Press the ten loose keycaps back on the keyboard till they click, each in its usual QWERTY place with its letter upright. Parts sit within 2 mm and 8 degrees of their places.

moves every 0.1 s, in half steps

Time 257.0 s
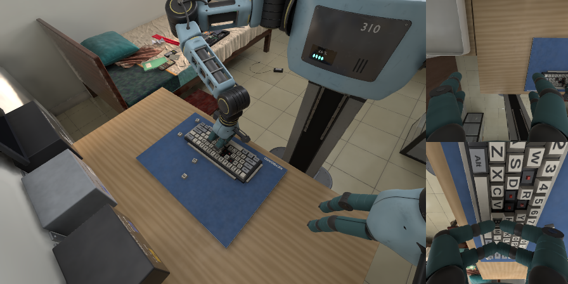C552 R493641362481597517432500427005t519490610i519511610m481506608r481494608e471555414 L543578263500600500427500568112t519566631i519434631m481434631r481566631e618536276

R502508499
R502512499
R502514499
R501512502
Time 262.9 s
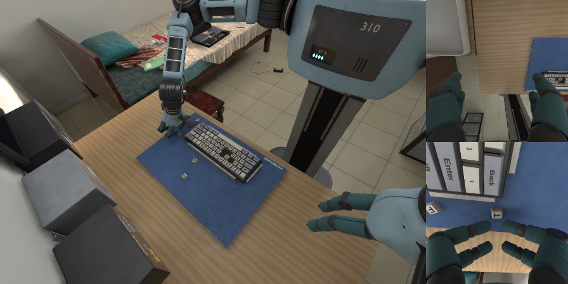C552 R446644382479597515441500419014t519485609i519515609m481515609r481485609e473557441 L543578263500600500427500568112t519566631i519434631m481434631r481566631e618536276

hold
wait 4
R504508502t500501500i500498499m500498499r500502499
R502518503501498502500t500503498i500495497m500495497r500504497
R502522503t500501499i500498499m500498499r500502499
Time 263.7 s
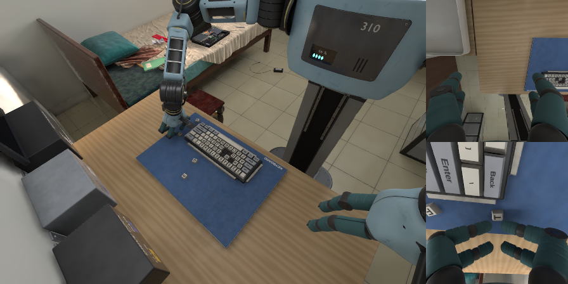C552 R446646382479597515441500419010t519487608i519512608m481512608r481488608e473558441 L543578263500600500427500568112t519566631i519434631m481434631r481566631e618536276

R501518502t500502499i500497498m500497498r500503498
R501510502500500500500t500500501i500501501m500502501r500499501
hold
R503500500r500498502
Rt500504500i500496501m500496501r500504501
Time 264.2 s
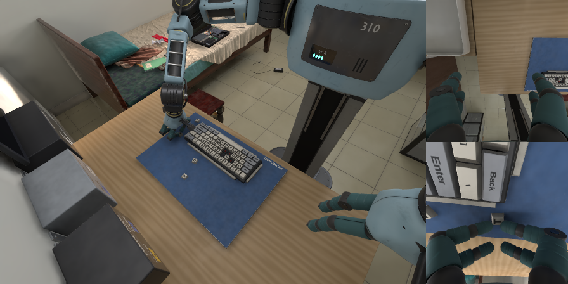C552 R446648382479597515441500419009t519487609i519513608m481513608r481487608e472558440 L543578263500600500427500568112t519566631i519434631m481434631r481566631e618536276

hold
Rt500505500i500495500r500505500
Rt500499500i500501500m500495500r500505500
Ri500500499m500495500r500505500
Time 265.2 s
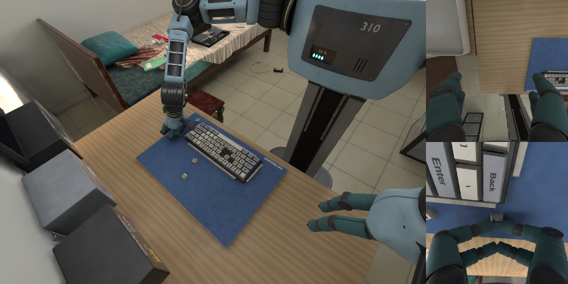C552 R446648382479597515441500419005t519489609i519511609m481506607r481494607e472558440 L543578263500600500427500568112t519566631i519434631m481434631r481566631e618536276

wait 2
R501498502
R501496502
R501490502
R503482500500502500500
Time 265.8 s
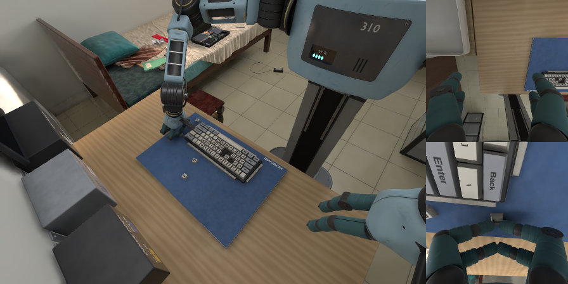C552 R446647382479597515441500419005t519489609i519511610m481506607r481494607e473558440 L543578263500600500427500568112t519566631i519434631m481434631r481566631e618536276

R510472497500514500500
R521464495500532500500
R538462488500562500500
R555464480500586500500
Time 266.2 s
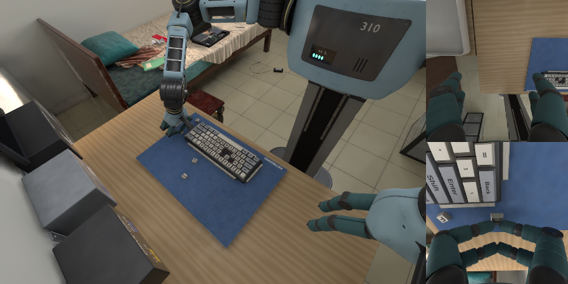C552 R448643381482597518430500429005t519489609i519511610m481506607r481494607e473557440 L543578263500600500427500568112t519566631i519434631m481434631r481566631e618536276

R567474474500606500500
R575484471500616500500e489498454
R577492467500622500500e489500454
R579498463502624499500e492502459
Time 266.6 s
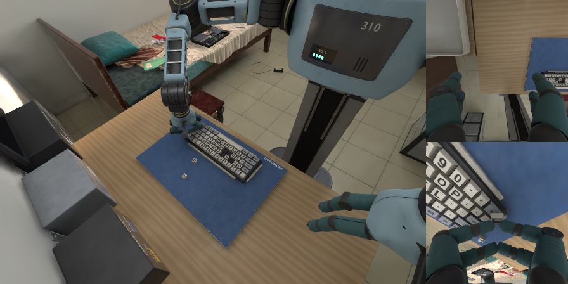C552 R460639377495597525401499484005t519489609i519511610m481506607r481494607e471557433 L543578263500600500427500568112t519566631i519434631m481434631r481566631e618536276

R580498460502626499500e495508462
R579498456500626500500e496506471
R577498452500624500500
R576500448499624498500
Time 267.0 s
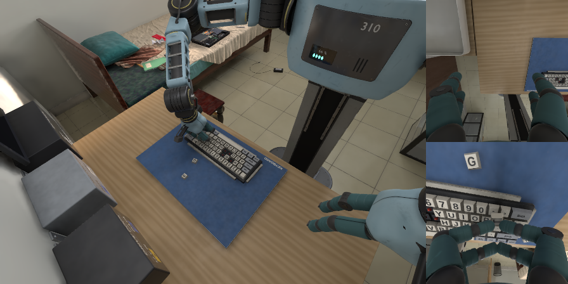C552 R473639369513597523415499553005t519489609i519511610m481506607r481494607e470558428 L543578263500600500427500568112t519566631i519434631m481434631r481566631e618536276

R572500446499624498500
R570500443497624500500
R567498442498624501500e499502496
R564498442500624500500e499498496
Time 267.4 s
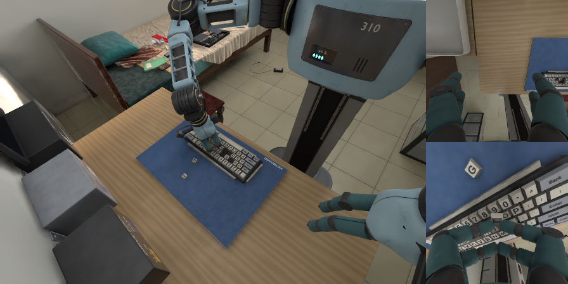C552 R487640358525597506479499598005t519489609i519511610m481506607r481494607e470559427 L543578263500600500427500568112t519566631i519434631m481434631r481566631e618536276

R558498441499624498500e499498488
R552500443499622498500
R546502447497612500500
R539502455497598500500
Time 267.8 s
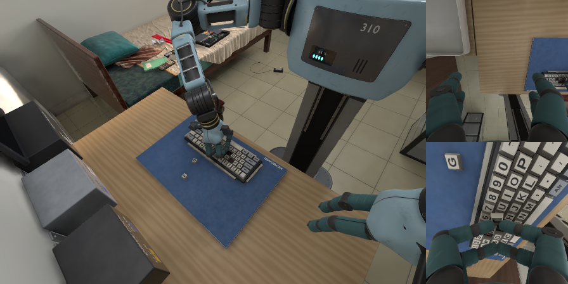C552 R495640348523597489545500589005t519489609i519511610m481506607r481494607e470559425 L543578263500600500427500568112t519566631i519434631m481434631r481566631e618536276

R528504467497574500500
R519504479499548498500
R510502490500526500500
hold
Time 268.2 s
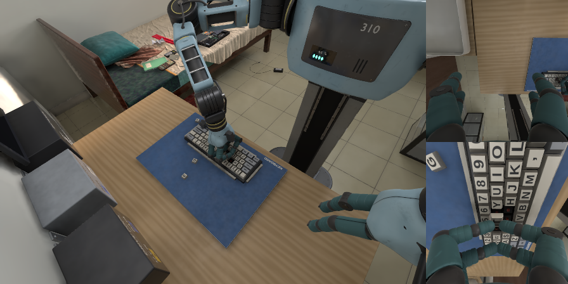C552 R498640344519597483568500573005t519489609i519511610m481506607r481494607e470559423 L543578263500600500427500568112t519566631i519434631m481434631r481566631e618536276

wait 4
R501500502
R500500503
hold
hold
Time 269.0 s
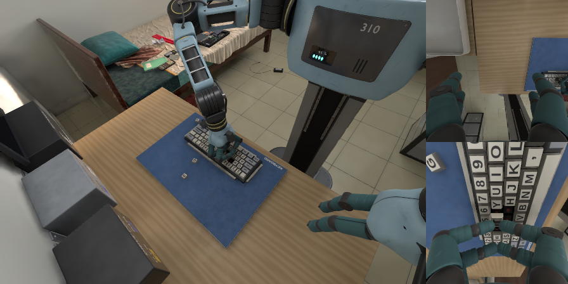C552 R498641345519597483568500573005t519489609i519511610m481506607r481494607e470559423 L543578263500600500427500568112t519566631i519434631m481434631r481566631e618536276

hold
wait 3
R503504500
R503508500
R503514500
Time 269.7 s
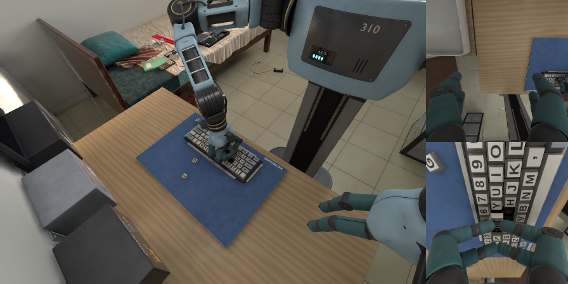C552 R498641344519597483568500573005t519489609i519511610m481506607r481494607e470560423 L543578263500600500427500568112t519566631i519434631m481434631r481566631e618536276

R501514502
R501512502
R501508502500502500500
hold
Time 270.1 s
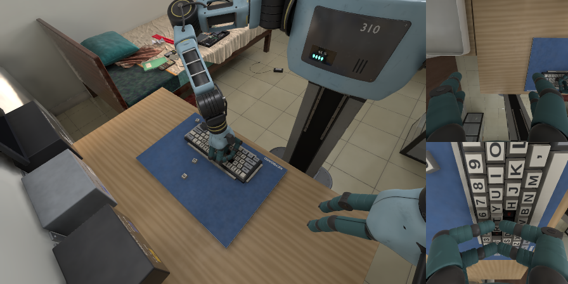C552 R498643344519597483569500573004t519490609i519510609m481506607r481494607e470560423 L543578263500600500427500568112t519566631i519434631m481434631r481566631e618536276

R501502502t500503498i500494496m500497499r500502499
Rt500501500i500499500m500499500r500501500
Rt500498500i500502500m500501500r500499500
Rt500497500i500503500m500502499r500498499
Rm500502499r500498499
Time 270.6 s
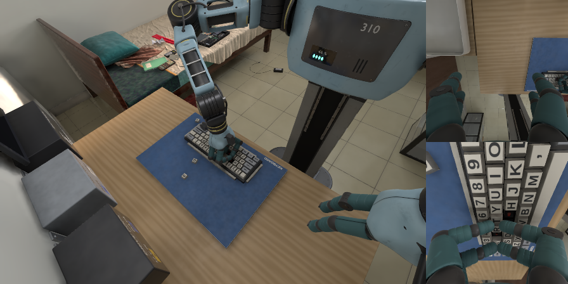C552 R498644344519597483569500572006t519488609i519511609m481508608r481493607e470561423 L543578263500600500427500568112t519566631i519434631m481434631r481566631e618536276

Rt500499500m500503500r500496500
Rm500503501r500496501
R501494502t500501500m500503502r500497502
R500490500t500505500i500495500m500497502r500503502
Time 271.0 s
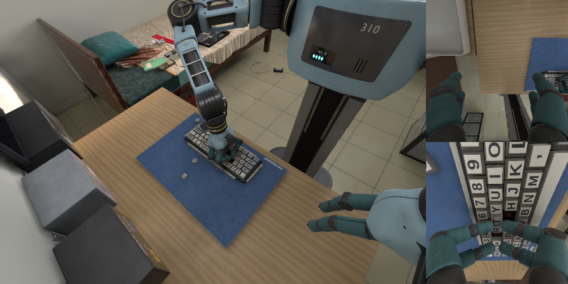C552 R498644345519597483569500572009t519487609i519513609m481511608r481489608e470561423 L543578263500600500427500568112t519566631i519434631m481434631r481566631e618536276

R500490500
R503492500t500505500i500495500m500495501r500504501
Rt500505500i500495500m500495500r500505500
Rt500501499i500498499m500498499r500502499
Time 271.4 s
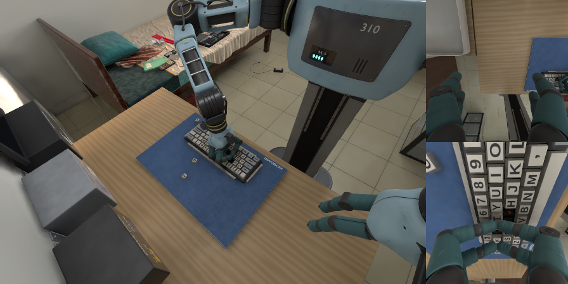C552 R498642344519597482569500572000t519493609i519507609m481507610r481493610e470560423 L543578263500600500427500568112t519566631i519434631m481434631r481566631e618536276

Rt500502498i500496497m500496497r500505497
Rt500502499i500497498r500504498
Rt500502499m500497498
Rr500503498
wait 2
R501506502r500502498
R501512502
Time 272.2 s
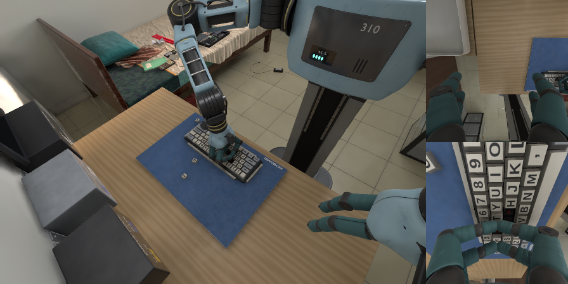C552 R498642344519597482569500572000t519494609i519507609m481506609r481494609e470560423 L543578263500600500427500568112t519566631i519434631m481434631r481566631e618536276

R501518502m500498498
R501518502
R501520502m500497497r500503497
R501522502t500503499i500495498m500494496r500506496
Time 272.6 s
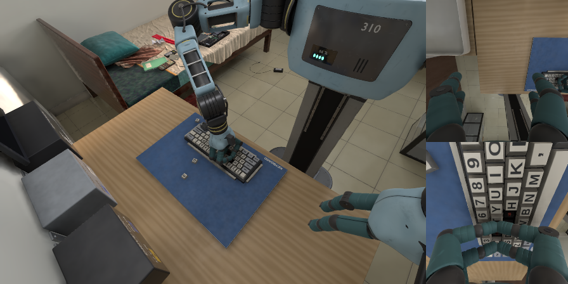C552 R498644344518597483569500572000t519495606i519506606m481506609r481494609e470561422 L544578263500600500427500568112t519566631i519434631m481434631r481566631e618536276

Rm500494496r500506496
Rm500493496r500506496
R500516503
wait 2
R500508503
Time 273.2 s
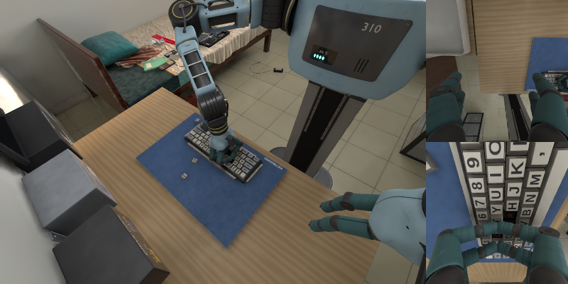C552 R498645344517597483569500572000t519495606i519506606m481505609r481494609e470561421 L544578263500600500427500568112t519566631i519434631m481434631r481566631e618537276

R500496503m500494496
R498484501t500499501i500498500m500498497r500502497
R492472499t500494502i500504502m500504499r500496499e499482506
R473468487498498497500t500491501i500508501m500509500r500491500e500486500
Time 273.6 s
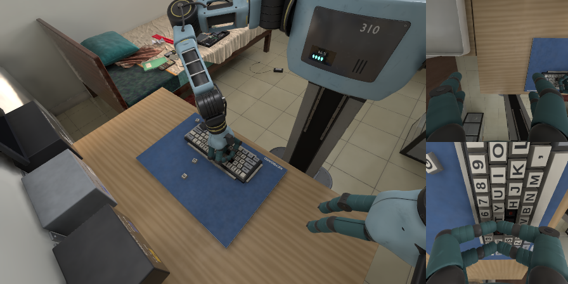C552 R497642344518597483569500572000t519491608i519508608m481508608r481492608e470560422 L543578263500600500427500568112t519566631i519434631m481434631r481566631e618537276

R450474475499496498500r500492501e499486488
R421486458t500495501i500506501m500506501
R401494448500496500500
R389500442498496501500
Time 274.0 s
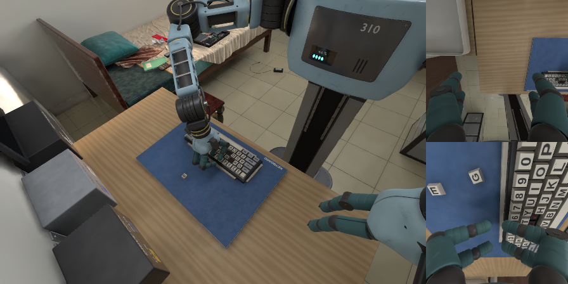C552 R484640337520597483567499574013t519485609i519515609m481514609r481486609e470559419 L543578263500600500427500568112t519566631i519434631m481434631r481566631e618537276

R389504442498494501500
R398512448
R415520457498496501500
R442524470
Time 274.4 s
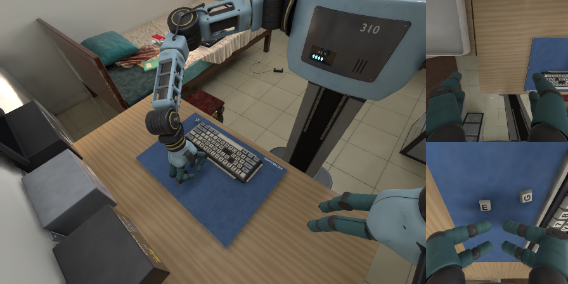C552 R469641329521596484565499576014t519485609i519515609m481515609r481485609e471563409 L543578263500600500427500568112t519566631i519434631m481434631r481566631e618536276

R466522483
R485514493
hold
hold
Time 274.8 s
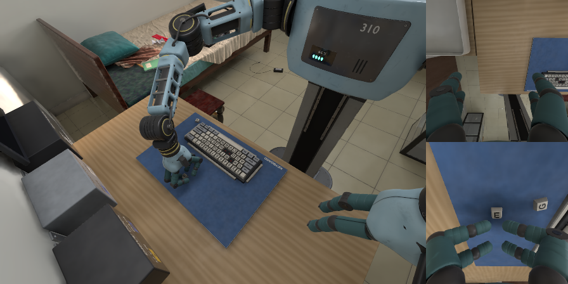C552 R464644327520596483565500576014t519485609i519515609m481515609r481485609e472565406 L543578263500600500427500568112t519566631i519434631m481434631r481566631e618536276

R501500502
hold
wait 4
R503508500t500501499i500498499m500498499r500502499
R503518500t500503498i500496497m500495497r500504497
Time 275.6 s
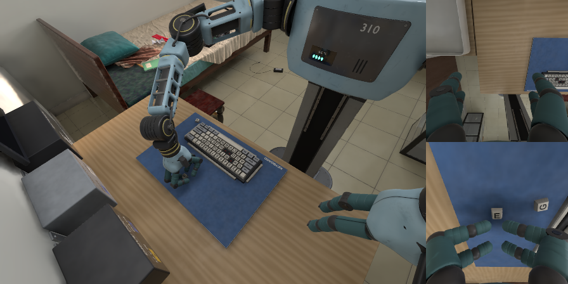C552 R464645327520597483565500576013t519485609i519514609m481514609r481486609e472565406 L543578263500600500427500568112t519566631i519434631m481434631r481566631e618536276

R503522500t500501499i500499499m500498499r500501499
R501518502t500502499i500497498m500497498r500503498
R500510500t500500502i500501502m500502502r500499502
hold
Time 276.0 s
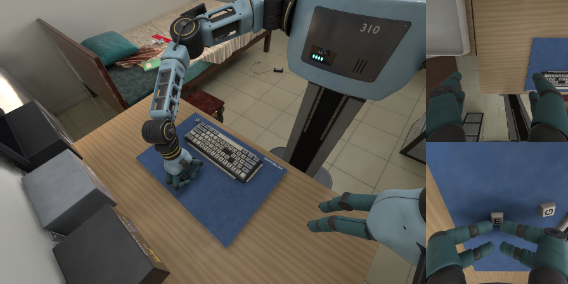C552 R464648327520597483565500576009t519487608i519512607m481512608r481488607e473567405 L543578263500600500427500568112t519566631i519434631m481434631r481566631e618536276

Rt500500501
Rt500505500i500496501m500495501r500504501
Ri500495500m500495500r500505500
Rt500505500i500495500m500495500r500505500
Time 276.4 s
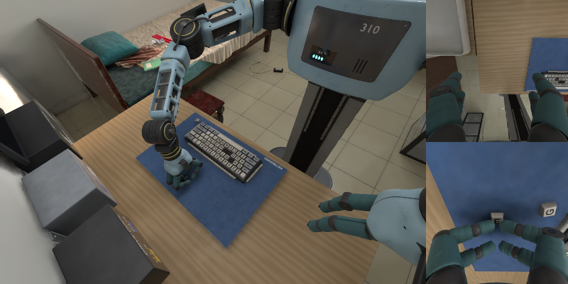C552 R464648326520597483565500576005t519490610i519511610m481509609r481491609e473567405 L543578263500600500427500568112t519566631i519434631m481434631r481566631e618536276

Rt500500499i500500499m500495500r500505500
Rt500502498i500498498m500499499r500501499
Rt500503498i500495497m500498498r500502498
Rt500504497i500493496m500496496r500504496
Rt500505497m500495496
Ri500493495
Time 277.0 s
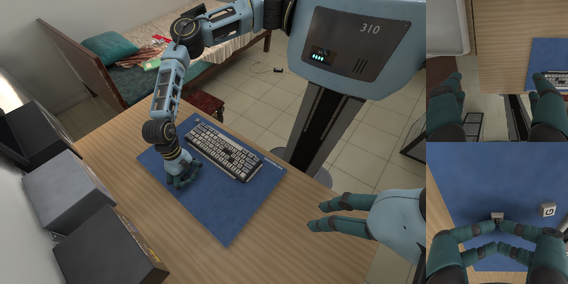C552 R464648326520597483565500576005t519490609i519511610m481506608r481494608e473567405 L543578263500600500427500568112t519566631i519434631m481434631r481566631e618536276

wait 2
R501498502
R501496502
R501490502
R505482504500498500500
R519472509501484502500
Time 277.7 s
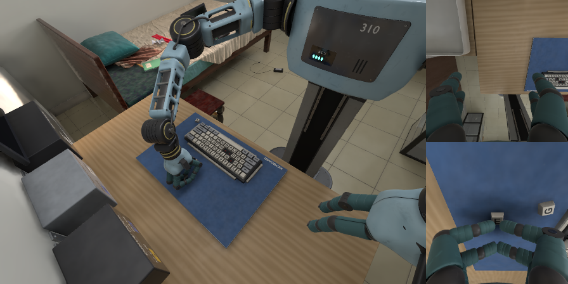C552 R464647327520597483565500576005t519490609i519511610m481506608r481494608e473566405 L543578263500600500427500568112t519566631i519434631m481434631r481566631e618536276

R536464516501466502500
R564460528500438500500
R591462541500412500500
R609472549500390500500e497482510
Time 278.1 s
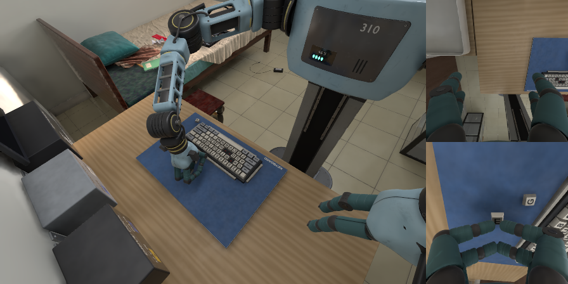C552 R473641330523597490540500591005t519490609i519511610m481506608r481494608e472563408 L543578263500600500427500568112t519566631i519434631m481434631r481566631e618536276

R619484555500378500500e499486496
R617494556502374499500
R612500557502376499500
R601502551502386499500
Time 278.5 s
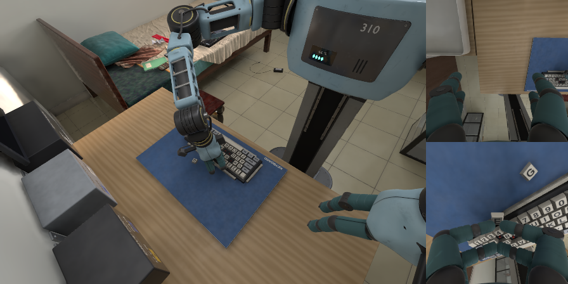C552 R492639339524597507472500596005t519490609i519511610m481506608r481494608e472561408 L543578263500600500427500568112t519566631i519434631m481434631r481566631e618537276

R587504546502400499500
R563504533503424498500
R541504522502450499500
R523502511502474499500
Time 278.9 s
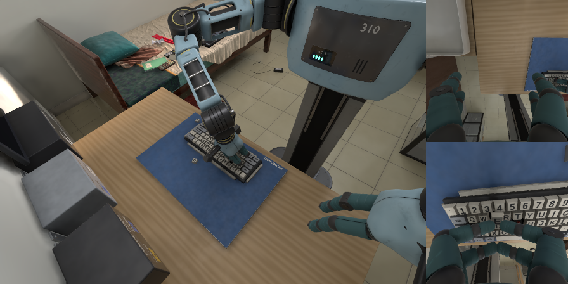C552 R503640345518597517433499574005t519490609i519511610m481506608r481494608e472561405 L543578263500600500427500568112t519566631i519434631m481434631r481566631e618537276

hold
hold
hold
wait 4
R501504502499498498500
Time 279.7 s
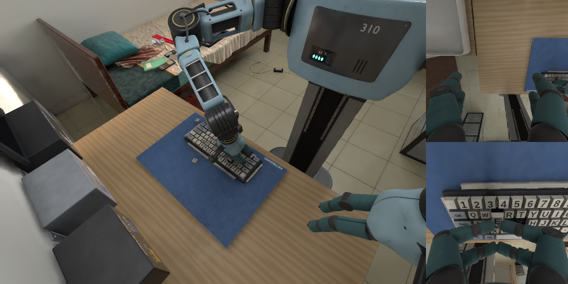C552 R504640346517597519427499569005t519490609i519511610m481506608r481494608e472561404 L543578263500600500427500568112t519566631i519434631m481434631r481566631e618537276

R501510502
R501514502
R501516502
R501512502
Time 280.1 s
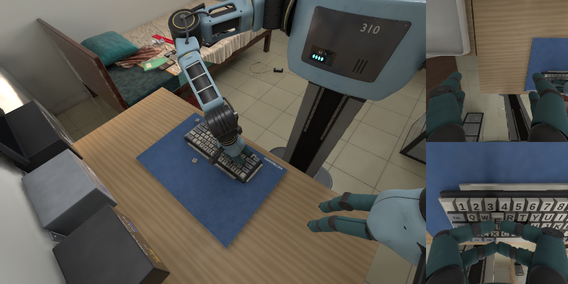C552 R504642346518597519427500568005t519490609i519511610m481506608r481494608e473562404 L543578263500600500427500568112t519566631i519434631m481434631r481566631e618537276

R501508502
R501504502
Rt500503498i500494496m500498498
R501500502500498500500t500501499i500498498m500499499r500501499
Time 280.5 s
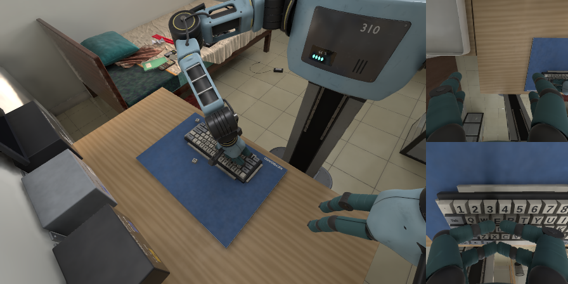C552 R504644346518597519427500568005t519490609i519511610m481506608r481494608e473563404 L543578263500600500427500568112t519566631i519434631m481434631r481566631e618537276

R501500502t500499500i500501500m500501500r500499500
Rt500497500i500503500m500502500r500497500
Rm500502500
Rt500499500i500501500m500504500r500497500
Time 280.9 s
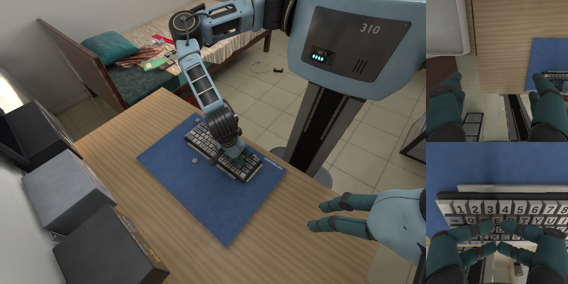C552 R504644346518597519426500567008t519488609i519513609m481508608r481492608e473563404 L543578263500600500427500568112t519566631i519434631m481434631r481566631e618537276

hold
R500496503i500499500
R500492503t500505500i500495500m500496501r500504501
R500490503m500496501r500504501
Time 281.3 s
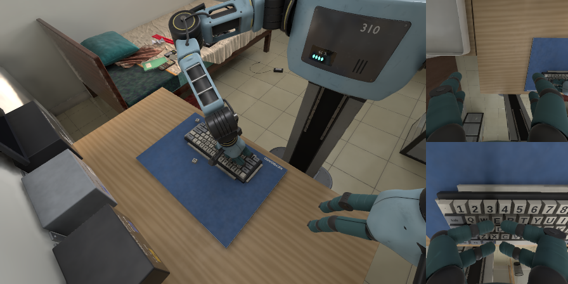C552 R504643346518597519426500567007t519489609i519512609m481510608r481490608e473563404 L543578263500600500427500568112t519566631i519434631m481434631r481566631e618537276

R501492502t500505500i500495500m500496501r500504501
Rt500504500i500495500m500496501r500504501
Rt500501499i500499499m500499499r500501499
Rt500502498i500496497m500496497r500504497
Rt500502499i500497498r500503498
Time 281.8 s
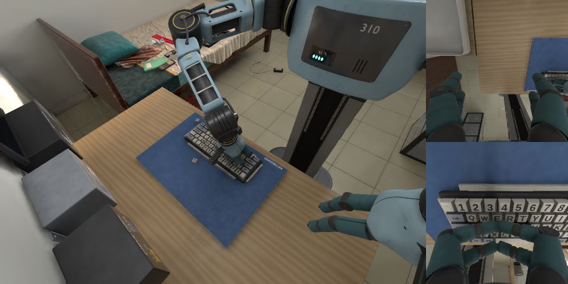C552 R504642346518597519426500567000t519494609i519507609m481507609r481494609e473562404 L543578263500600500427500568112t519566631i519434631m481434631r481566631e618537276

Rt500502499m500497498r500503498
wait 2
R501506502
R501512502
R501518502
R501518502
